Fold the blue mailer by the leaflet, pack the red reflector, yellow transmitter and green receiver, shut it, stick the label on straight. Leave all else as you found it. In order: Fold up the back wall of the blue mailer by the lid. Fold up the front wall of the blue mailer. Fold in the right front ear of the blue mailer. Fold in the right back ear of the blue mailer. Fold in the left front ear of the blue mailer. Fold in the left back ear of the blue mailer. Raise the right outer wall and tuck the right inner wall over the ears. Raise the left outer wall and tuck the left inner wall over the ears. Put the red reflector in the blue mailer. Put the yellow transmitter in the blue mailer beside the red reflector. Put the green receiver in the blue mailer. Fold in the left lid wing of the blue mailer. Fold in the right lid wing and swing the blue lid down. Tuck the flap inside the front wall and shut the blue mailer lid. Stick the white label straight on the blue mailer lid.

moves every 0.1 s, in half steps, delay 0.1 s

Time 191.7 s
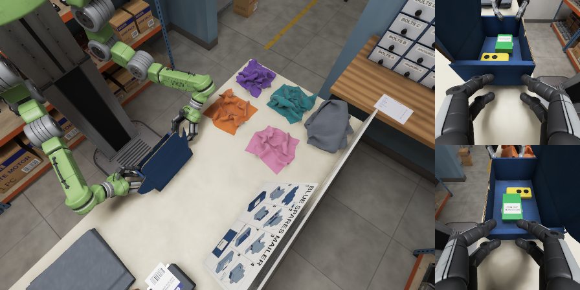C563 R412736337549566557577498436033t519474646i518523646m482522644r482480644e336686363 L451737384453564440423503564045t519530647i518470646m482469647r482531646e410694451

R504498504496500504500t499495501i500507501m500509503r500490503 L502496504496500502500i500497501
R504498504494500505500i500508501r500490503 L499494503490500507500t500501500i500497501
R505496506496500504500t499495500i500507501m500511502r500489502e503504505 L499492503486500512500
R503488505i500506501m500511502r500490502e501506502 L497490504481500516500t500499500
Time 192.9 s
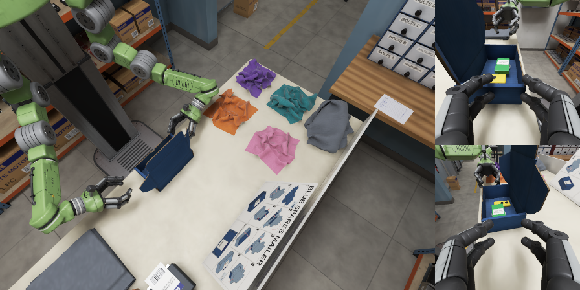C563 R403721317573544552560496420047t518469647i518531647m482532647r482468647e330686357 L448731382442538428423502563048t519532647i518468647m482468647r482532646e413695452

R570474429519520475500
R587484438510514484500
R585494451505508493500
R567500469
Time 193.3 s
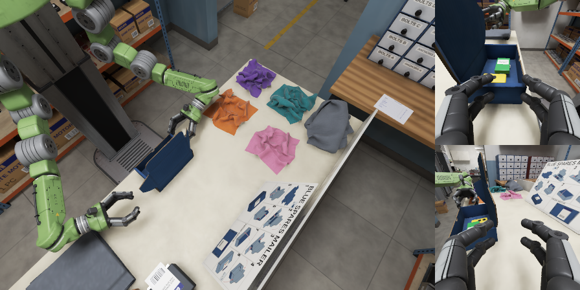C563 R418716301584526547549499413046t518469647i518531647m482532647r482469647e335686344 L448732382442538428423502563048t519532647i518468646m482468647r482532646e413695452

R543502483
R521500496
hold
hold
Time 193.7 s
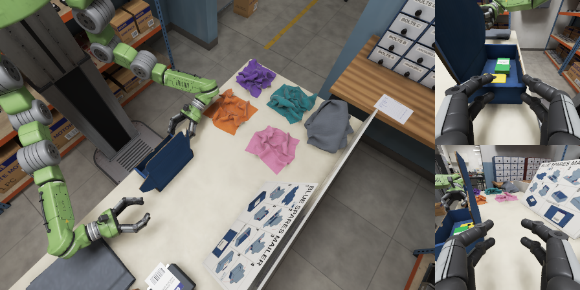C563 R426717297585525547548499412046t518469647i518531647m482532647r482469647e341684337 L448732382442538428423502563048t519532647i518468646m482468647r482532646e412695452

hold
hold
hold
L499500503
L500500504
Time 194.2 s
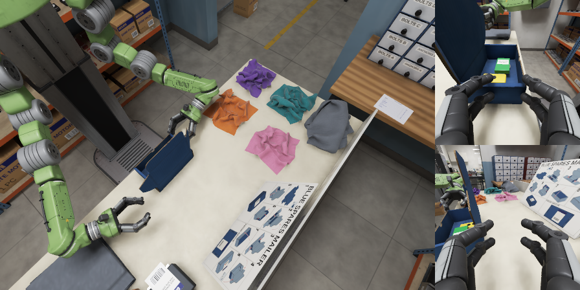C563 R426717298585525546548499412046t518469647i518531647m482532647r482469647e341684337 L448732382442538428423502563048t519532647i518468646m482468647r482532646e413695452

hold
L499498503
hold
L498500501t500499500i500502500m500501500r500498500
L499506494498500501500t500497499i500505499m500505499r500495499
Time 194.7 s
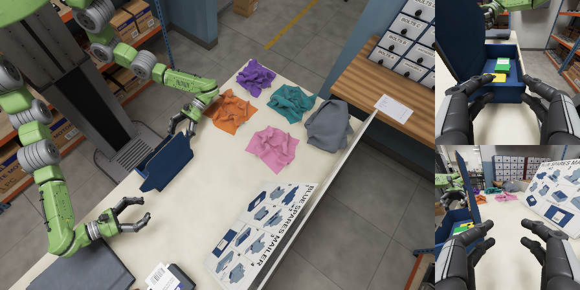C563 R426717298585525546548499412046t518469647i518531647m482532647r482469647e341684337 L448732382442538428423502563048t519532647i518468646m482468647r482532646e413695452

L503514487496502502500t500499500i500501500m500501500r500499500
L502518490
L497520495i500499501r500501501
L496518500
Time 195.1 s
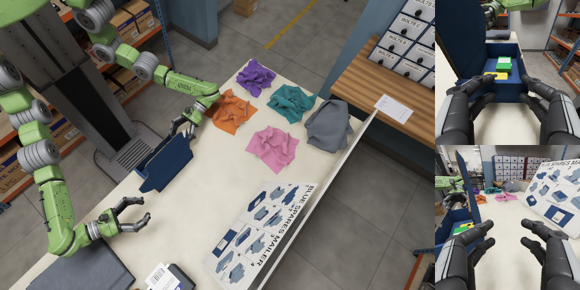C563 R426717298585525546548499412046t518469647i518531647m482532647r482469647e341684337 L449734380441536428423502564046t519531647i518470646m482471646r482531646e415696451

L495522503
Lt498499500m500498500
L496522500503500501500t498499500m500498501
L496520500
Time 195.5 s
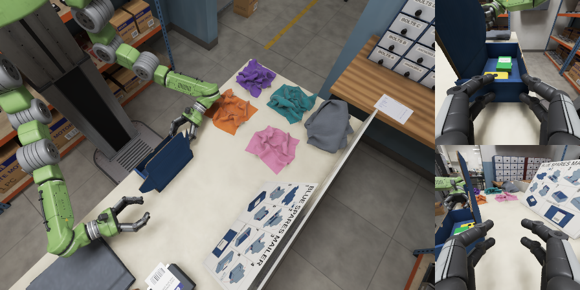C563 R425716298585525546548499412046t518469647i518531647m482532647r482469647e341684337 L449735380441535427423503564046t520531647i518470647m482470646r482530646e416696451

hold
R503500501 Lt497498500i500499500m500497501
R513502512499498498500
R525504528499492498500
R521504546497484499500 Lt497497500
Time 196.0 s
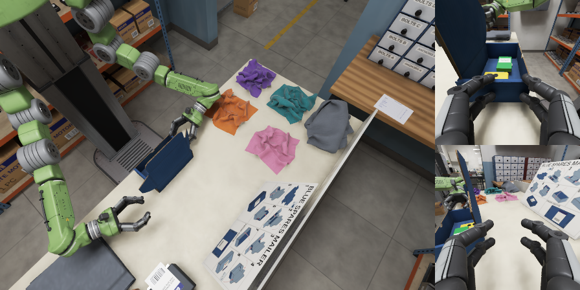C563 R427717299585525547549498413046t518469647i518531647m482532647r482469647e341684337 L449735380441535427423503564046t520532647i518470647m482471646r482531646e416696451

R509504558497476499500 Lm500496501
R493502566499470498500 Lt496497499i500498500
R481498570500468500500
R494496572498470501500r500499500 Lt496496499
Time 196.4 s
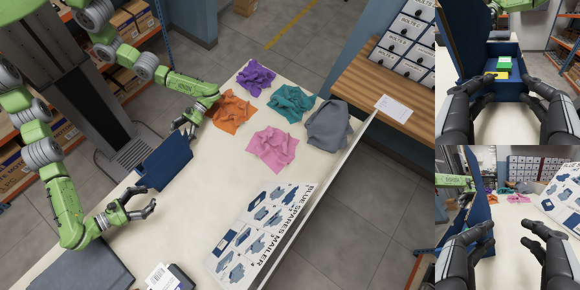C563 R428717311576525560562496422046t518470646i518531647m482532647r482470647e344684339 L449735380441535427423503564046t520532647i518470646m482471646r482531647e416696450

R513494570498472501500r500497500 Lm500495501
R526496561501482502500t500495501 Lt495496500
R530496546501492502500
R521498523500498500500t500494502 Li500498501
